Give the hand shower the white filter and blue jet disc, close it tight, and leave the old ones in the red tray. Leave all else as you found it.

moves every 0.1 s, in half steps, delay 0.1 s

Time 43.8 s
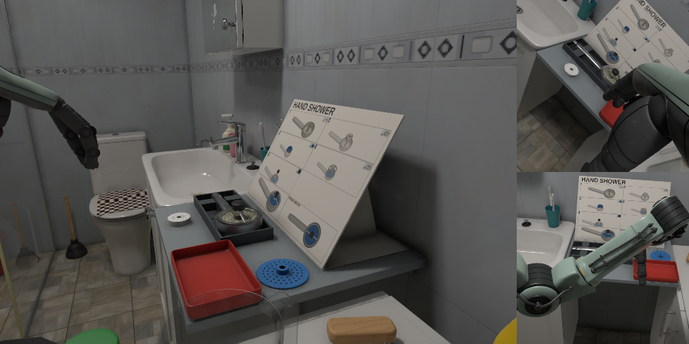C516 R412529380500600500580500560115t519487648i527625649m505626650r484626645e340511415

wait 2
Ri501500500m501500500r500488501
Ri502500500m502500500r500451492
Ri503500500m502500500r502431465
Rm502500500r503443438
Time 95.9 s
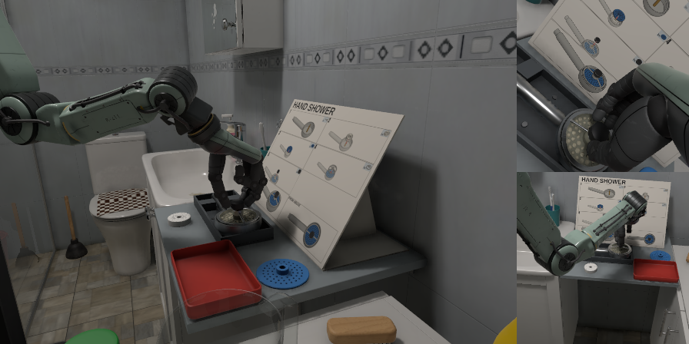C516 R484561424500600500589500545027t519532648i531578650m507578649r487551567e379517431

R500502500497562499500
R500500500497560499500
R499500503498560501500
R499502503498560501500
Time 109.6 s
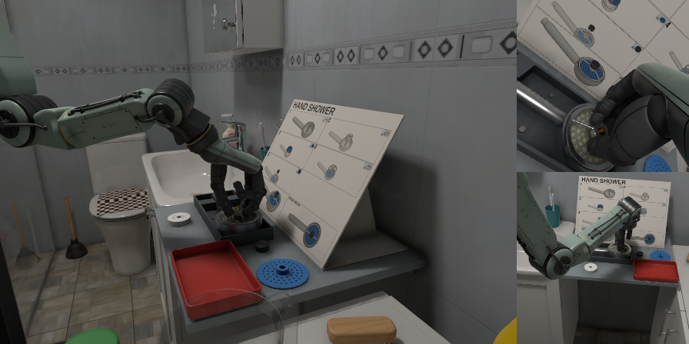C516 R485566424500600500592500539017t519537649i531572650m508574650r487548580e377518432

Rt501508498i499496499m500497499
Ri499496499r500500496
Rr500500497
Rm499496498r500500497
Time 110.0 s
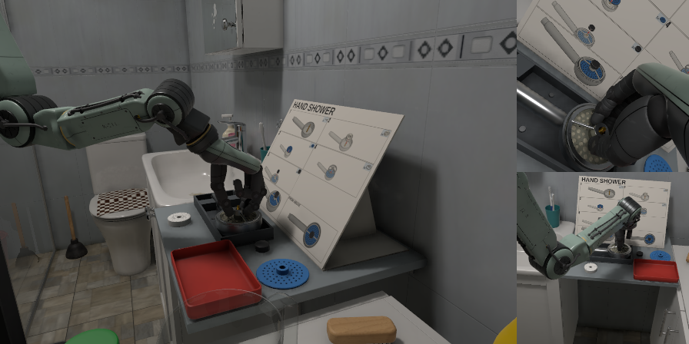C516 R485566424500600500592500539016t520538648i531572650m509574650r487548575e377518432

Rt501508498r500501497
R500496500r500501497
R500472500i499495499r500501497
R496446500r500501497
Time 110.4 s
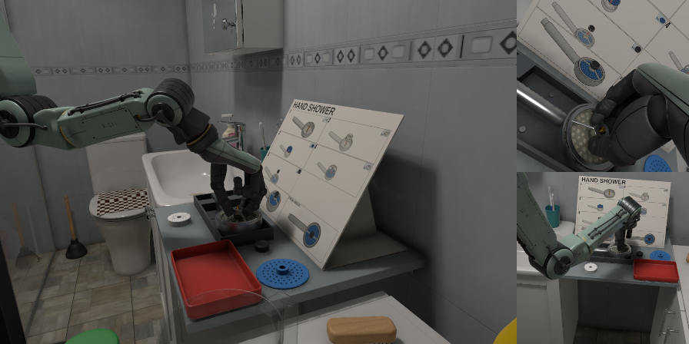C516 R485565425500600500592500539015t520538648i531572650m508574650r487549571e377518432

R475438493t501509497
R450448483t501510497i499494498m500496498r500501498
R425474474r500502499
R410502469
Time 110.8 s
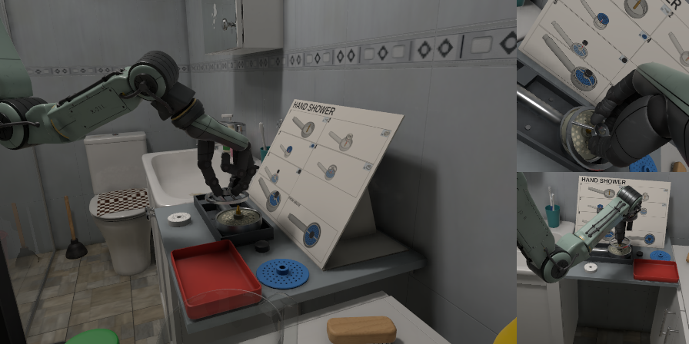C516 R477553422501600500592499539015t519539648i531571650m508574649r487551568e374519432

R407522468
R415534472
R446556483
R477576492
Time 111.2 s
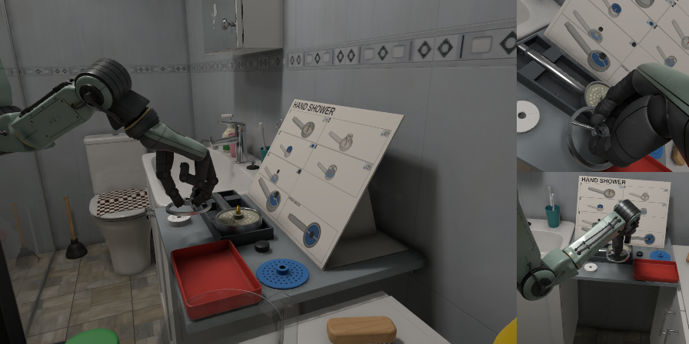C516 R459558416501600500592499539015t519539648i531571650m508574649r487552567e358523434

R495574498
R497558499
R498540501
R498526501
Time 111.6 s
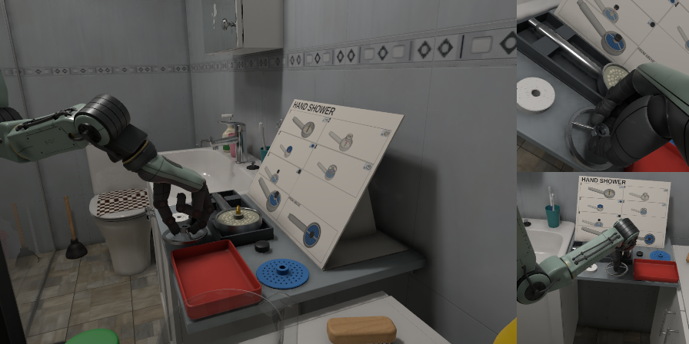C516 R457573415500600500592500539015t519539648i531571650m508574649r487552568e354524436

R500514500
hold
R500500500
hold
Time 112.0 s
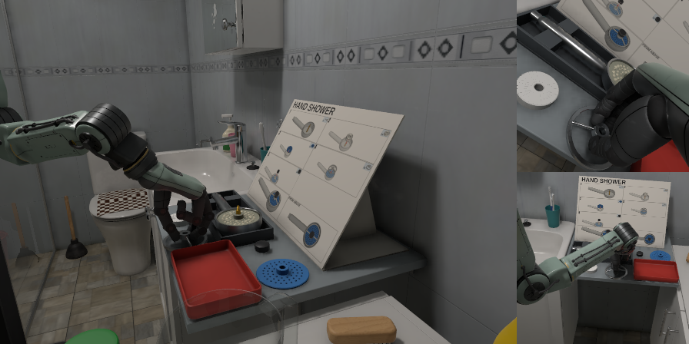C516 R457575415500600500592500539015t519539648i531571650m508574649r487552568e354524436

Rt501507498i499496498m500497499
Rt500502500i500499500m500499500
Rt500499500i500501500m500501500
hold
Ri500501500m500501500
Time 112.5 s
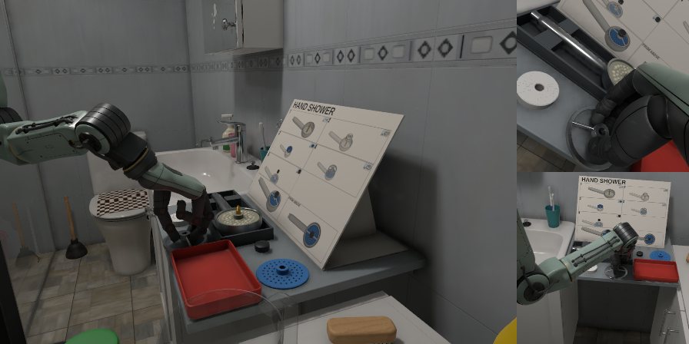C516 R457575415500600500592500539018t519537648i531572650m508575650r487552568e354524436

Rt500499500i500501500m500501500
R500496500t500497500i500503500m500503500
R500476500t500494500i500508500m500506500r500498503
R500454500t501495500i500508500r500497507
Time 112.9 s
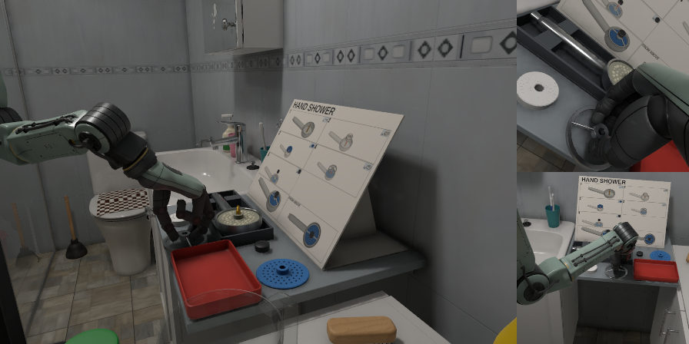C516 R457574415500600500592500539022t519535648i531575650m508577650r487552568e354524436

R500440500t501498500r500497508
R500438500r500499507
R500446500r500500505
R500458500r500500503
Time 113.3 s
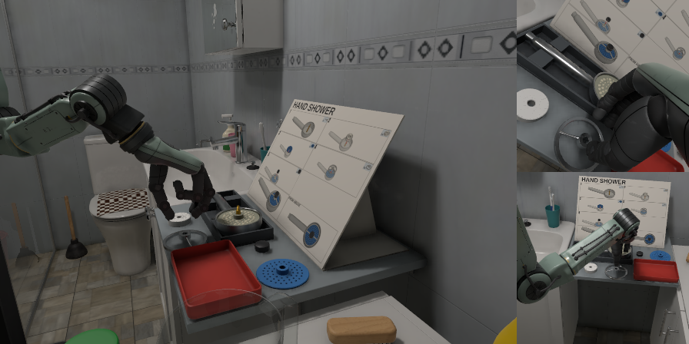C516 R457560415500600500592500539031t519531648i531581650m508582650r487549578e356524435

R500476500
Rr500500501
Rt500499500
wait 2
Rt500495501i499506501m500495497
Rt500483503i497521503m499480484
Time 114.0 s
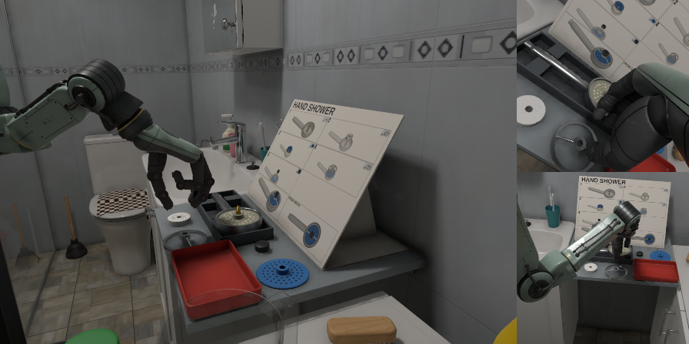C516 R457557415500600500592500539032t519531648i531581650m508582650r487549580e357524435

Rt500468502i494532501m499473463
Rt501465498i491533496m500480452
Rt501475496i493522495m501492462
Rt500487497i495511497m501500481
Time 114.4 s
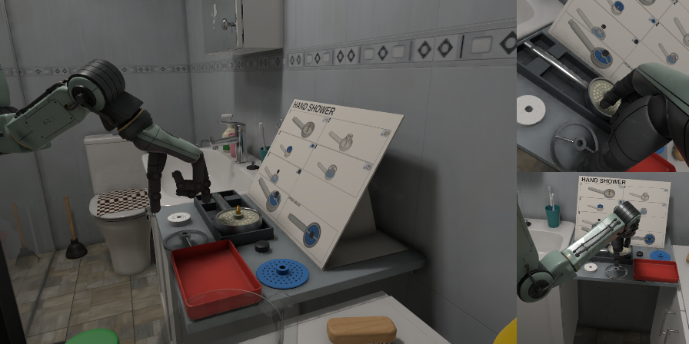C516 R457557415500600500592500539071t520495650i523619650m507553602r487549580e357524435

Rm500500492
Rm500500497
R503500501500502500500t500506501i500498500
R519500505500514500500t500510501i500496501
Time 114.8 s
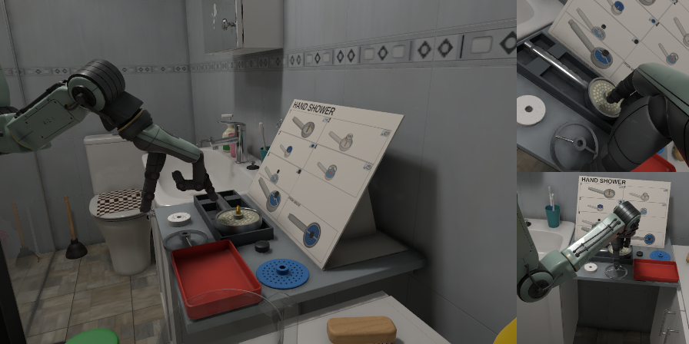C516 R457557415500600500592500539083t519487647i520624649m508553590r487549580e357524435

R537502511501526497500t500511501i500494501
R547504515501532497500t500510500i500494500
R550506517499534498500t500510500i500494499
R552506516499536496500t500511500
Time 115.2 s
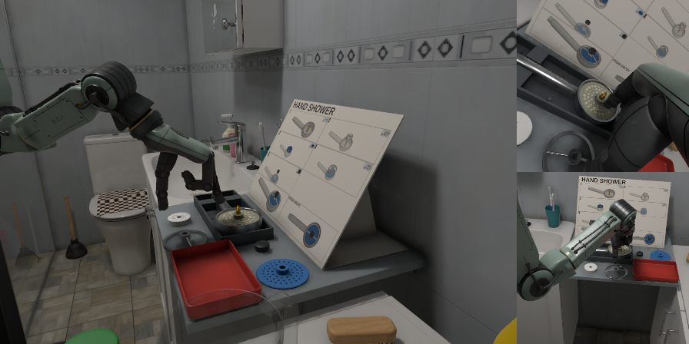C516 R464558417501600501597499523063t520500649i520612652m508553590r487549580e358523436

R552506516500536496500t500509497
R552504516500536496500t500510491i499497499
R552504516499536496500t501510484i499493500
R550506517499534496500t502507486i500491495
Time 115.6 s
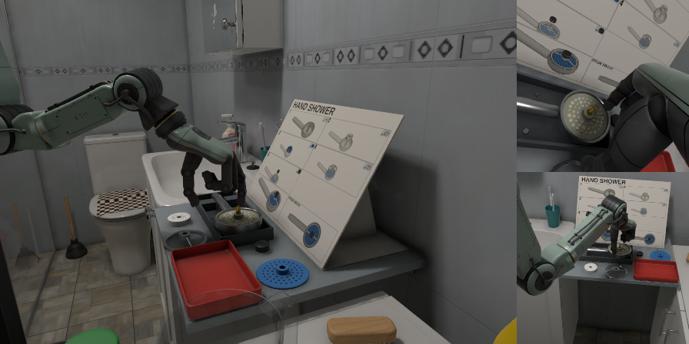C516 R475559421502600501600498496048t520514645i520608650m508553590r487549580e363523437

R545508516499530496500t502506489i501490489
R528518510499520496500t501507495i502491485
R510522504t500507498i502491486
R500516500499502498500t500505499i502491491
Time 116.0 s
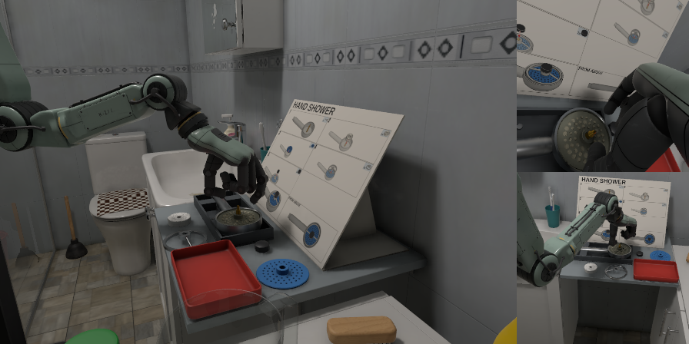C516 R485561424504600499597496475030t522524629i520594639m508553590r487549580e368521439

Rt500500499i501491497
Rt500502500i500497500
Rt500498500i500497500
Rt500502500
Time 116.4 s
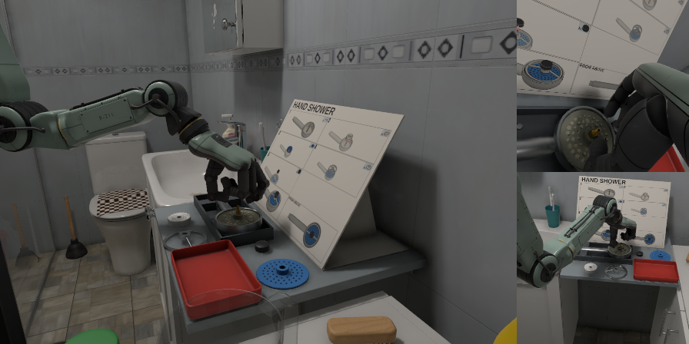C516 R485563424505600499596495474021t522528628i522584631m508553590r487549580e367521439

Rt500499500
R500502500t501505499i501494498m500500498r500500498
R500516500t500502500i500499500m501500500r500499500
R502528499t500503499i500497499m500500499r500500499
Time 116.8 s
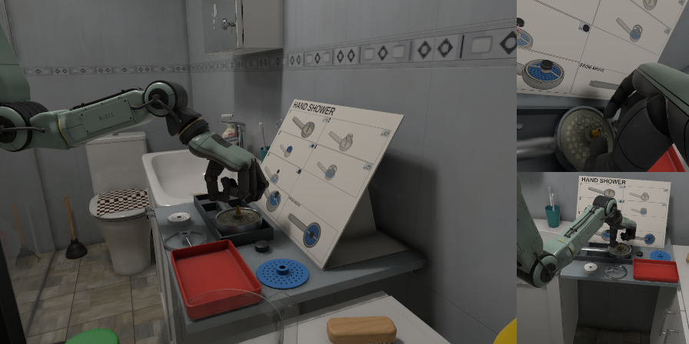C516 R485564424505600499596495474017t522530628i523579630m508553589r487549579e367521439

R502532499t500500501i500502501m500500501r500500501
R500530500
R500524500
R500516500
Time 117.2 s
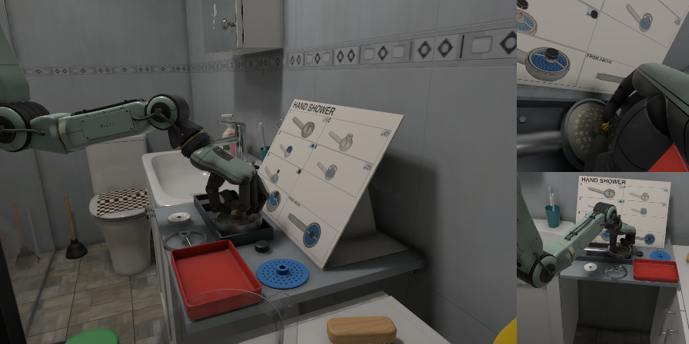C516 R485571424505600499596495474017t522531629i523581631m508553589r487548579e367522439

hold
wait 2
Rt500502500i500498500
Rt500505500i500495500
Ri500495500
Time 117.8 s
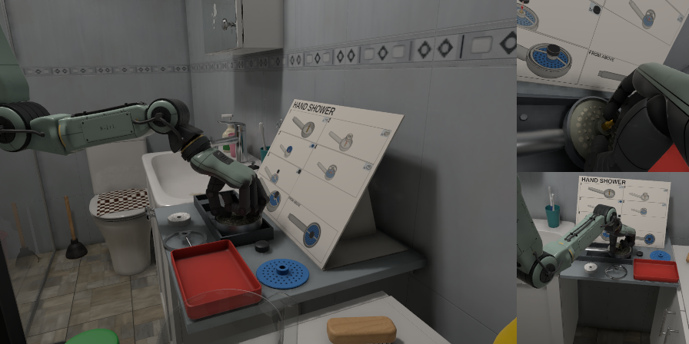C516 R485572424505600499596495474015t522532629i523580631m508553589r487548580e367522439

Ri501495500
Rt500502500i501495500
Rt500502500i501495500
R500502500t500501500i500500499
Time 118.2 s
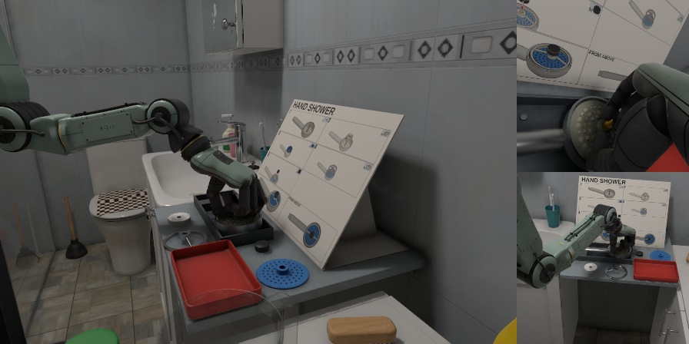C516 R485572424505600499596495474008t522536629i524573631m508553589r487548580e367522439

R500504500t500500499i500498499
Rt500502498i500496498m500500497r500500497
R500504500t501504498i501494497m500500496r500500496
Ri501495498m500500496
R500504500t501505499i501494498m500500496r500500497
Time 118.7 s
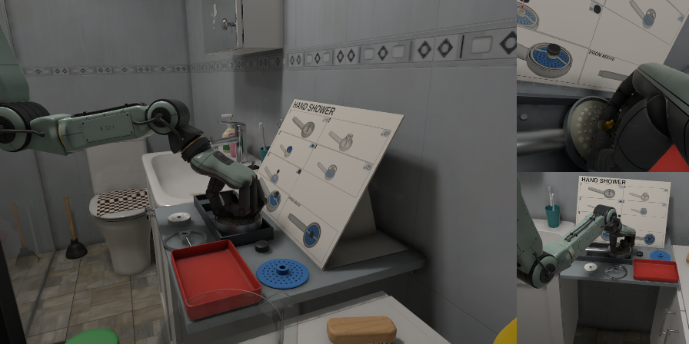C516 R485573424505600499596495474007t522537628i524573630m508553587r487548577e367522439

Rm500500496r500500497
Rm500500496r500500497
Rm500500496r500501497
Rm500500496r500501497
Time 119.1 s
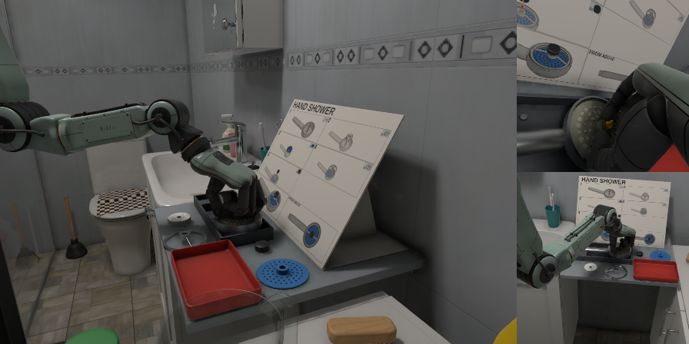C516 R485573424505600499596495474007t522537628i524572630m508553582r487549573e367522439

hold
Rm500501497r500501497
hold
R500494500
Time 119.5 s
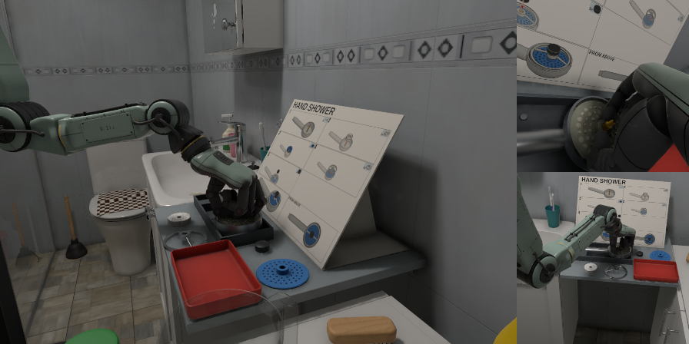C516 R485573424505600499596495474007t522537628i524572630m508553577r487550570e367522439

R500470500r500502499
R500446496t500504499i501495498
R498430479t500502499i501497499r500501500
R495434455t500503499m500500501r500499501
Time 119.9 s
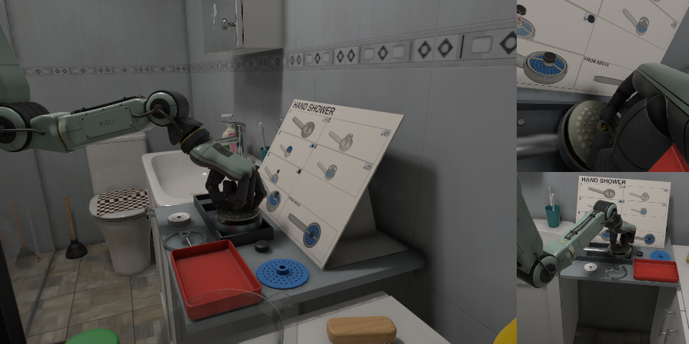C516 R485566423505600499596495474007t523537628i524572631m508554576r487552568e367521439

R493464425i501496498
R492494404t500504498i500495497
R490506396t500505498m500500499r500501499
R490506396i501494498
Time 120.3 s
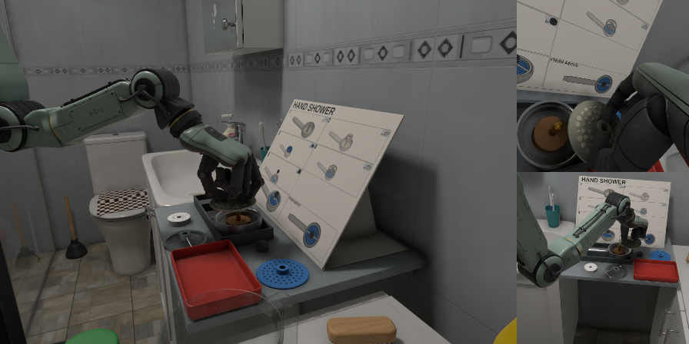C516 R484558408505600499596495474007t523537628i524572631m508554577r487551568e369521435

R490508396
R489508399
R492510404
R492516417
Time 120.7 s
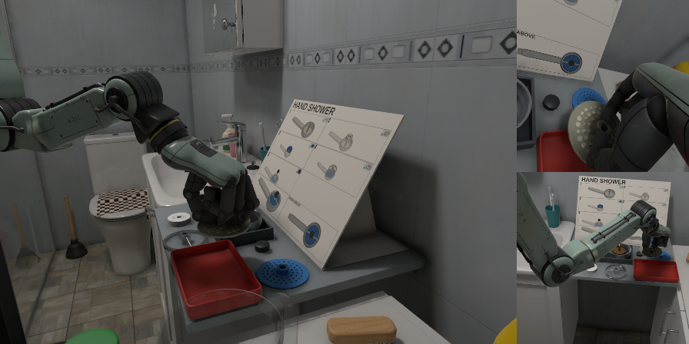C516 R481560385505600499596495474007t523537628i524572631m508554576r487552567e372519427

R495532444
R496544474
R499540492
R500530500
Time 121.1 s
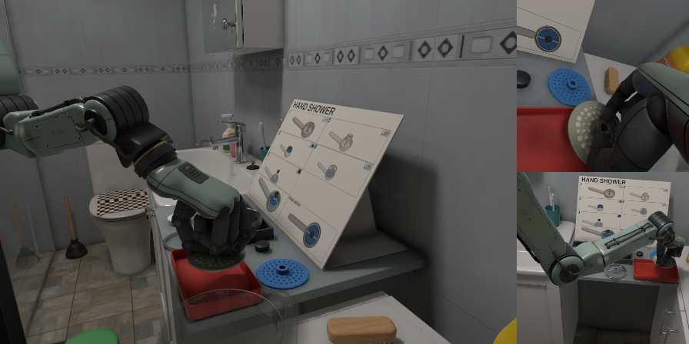C516 R480566372505600499596495474007t523537628i524572631m508554576r487552567e374517421

R499516503
hold
hold
R500514500
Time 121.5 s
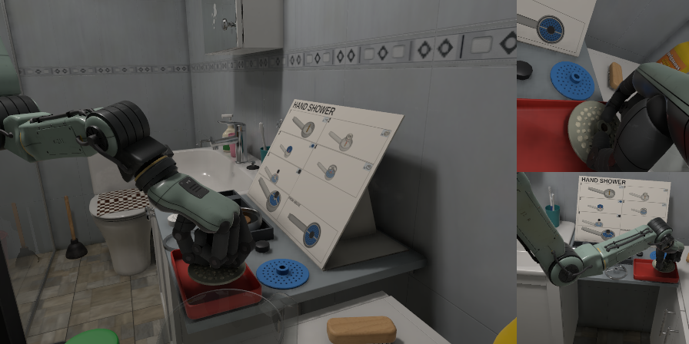C516 R480571372505600499596495474007t523537628i524572631m508554576r487552567e374517422

R500528500
R500532500
R502530499
R500524500
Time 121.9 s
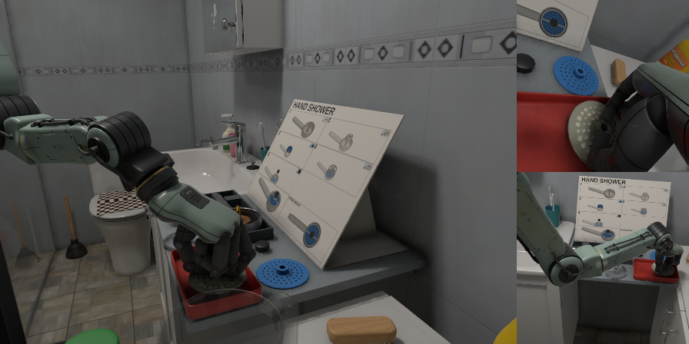C516 R480575372505600499596495474007t523537628i524572631m508554576r487552567e374517422

R500516500
R498508501
hold
R500500500t500504499i500495497
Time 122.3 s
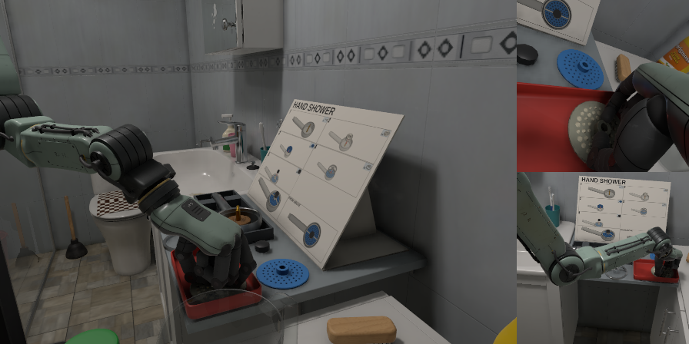C516 R480579372505600499596495474007t523537628i524572631m508554576r487552567e374517421

Rt500502499i500497498
Rt500501500i500498499m500500501r500499501
Ri500499500r500500501
Rt500500499i501500500m500500499r500501500
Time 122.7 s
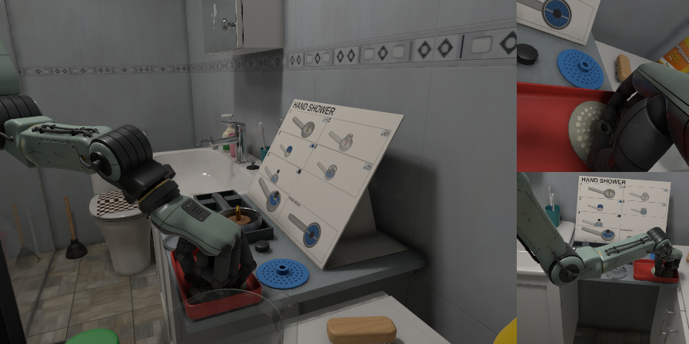C516 R480579372505600499596495474008t523536629i524572631m508554576r487551568e374517421

Rt500499500m500500499r500501499
Ri500501500
Rt500499500
R500496500t500497500i499503500
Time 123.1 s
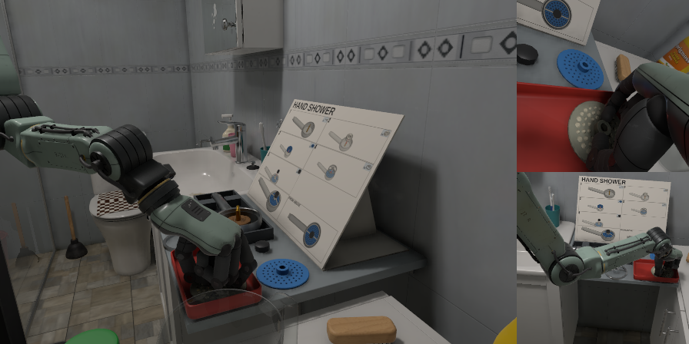C516 R480579372505600499596495474009t522535629i524574631m508554576r487552567e374517421

R500476500t500495499i499505499
R500454500m500499503r500498503
R500442500t500499500i500503500m500499507r500498506
R500438500t500502501i500501500m500500507r500499506
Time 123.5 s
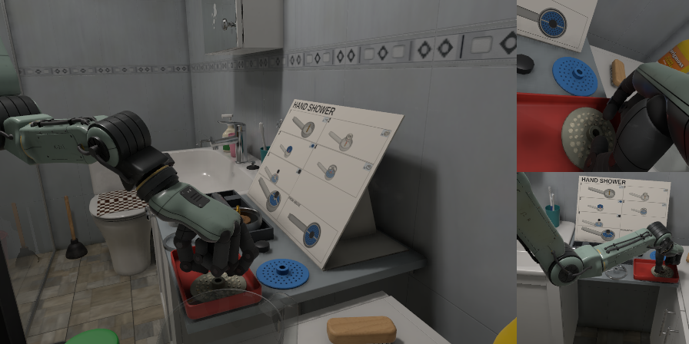C516 R480572372505600499596495474016t522530628i523578630m508553578r487551569e374517422

R500444500m500500507r500499507
R500456500t500502500m500500507r500499506
R500478500r500498505
R500494500m500500503
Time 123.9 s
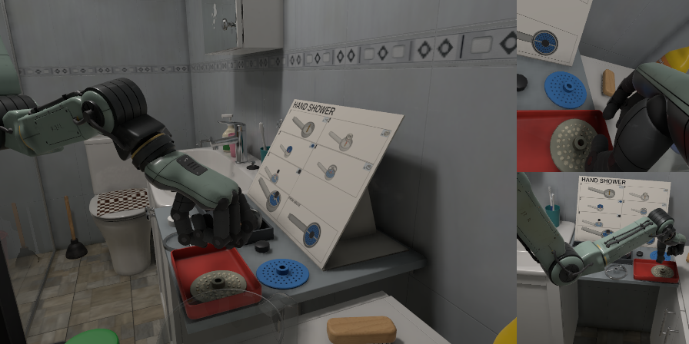C516 R480561372505600499596494474014t522533629i523579631m508552587r487549578e374517421

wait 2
Rt500499501i499502502
Rt500492510i497511512
Rt500476519i496527519
Rt501463517i498536514
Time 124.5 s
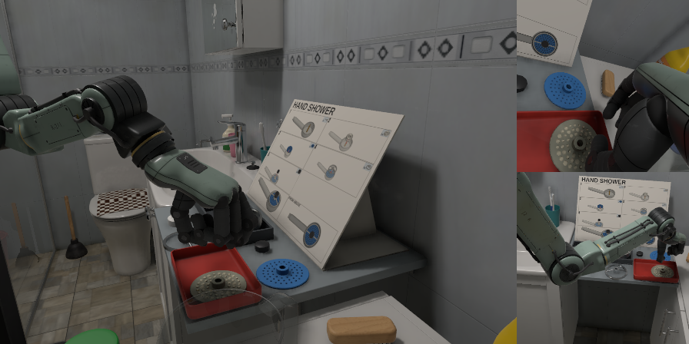C516 R480561372505600499596495474018t522531632i522583636m508552589r487548579e374517421

Rt499466508i500528505
Rt497480500i501516498
Rt497491498
hold
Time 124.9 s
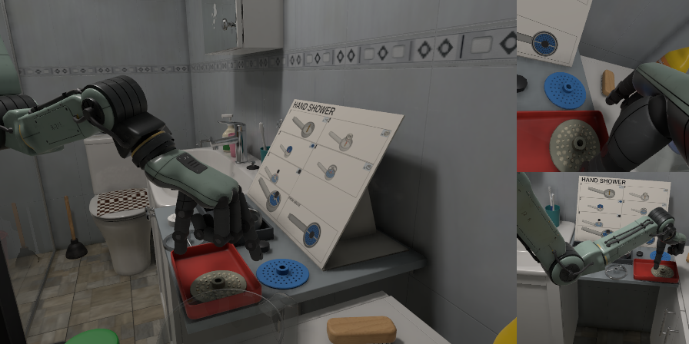C516 R480561372505600499596495474078t521490648i520621650m508553589r487548579e374517421

hold
hold
R502474510500498500500t500506501i500501500
R502454527501494502500t500510501i500497500
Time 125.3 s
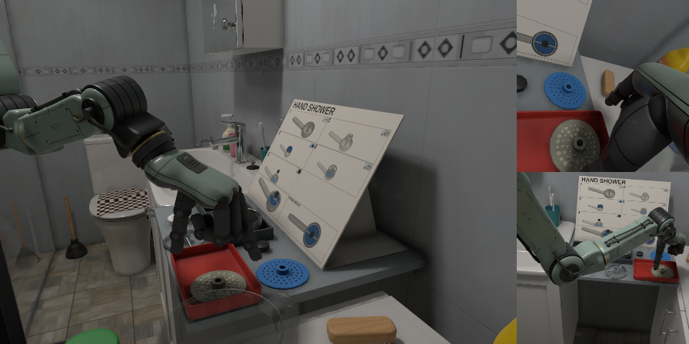C516 R480561372505600499596495474079t520488647i520620650m508553589r487548579e374517421

R508466562501486502500t500512501i500494500
R510490593501480502500t499511500i499491499
R511500608500476504500t499510500i499491499
R512500610500476504500t500510500i500490500
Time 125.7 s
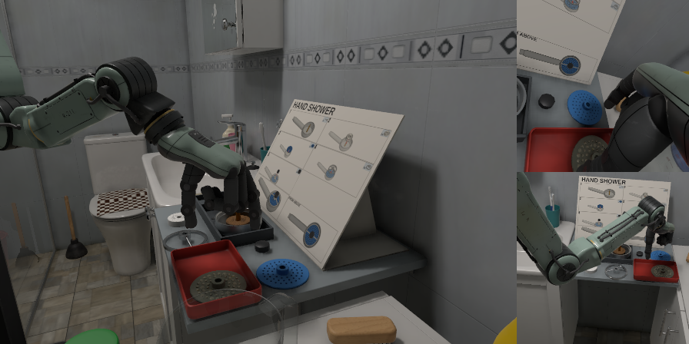C516 R482555388504600499599496486060t519503649i519611650m508553589r487548579e374518425

R511500608501476504500t500511500i500490500
R510500606503476503500t500511500i500490500
R511500603501476504500t500510500i500490500
R510504595501478504500t500503500i500495500
